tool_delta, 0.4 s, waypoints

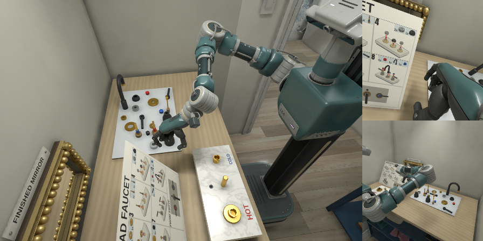R -54 570 388, -6 95 -29, -99 -2 15, 37, tips 15 11 112, 15 82 114, 6 44 74, -10 40 66, -21 39 59. Base. Camera 717, -2 74 68, 100 2 0

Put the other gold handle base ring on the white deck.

R416627476484499555501t500500500i500500500m500500500r500500500l500500500 B500500500
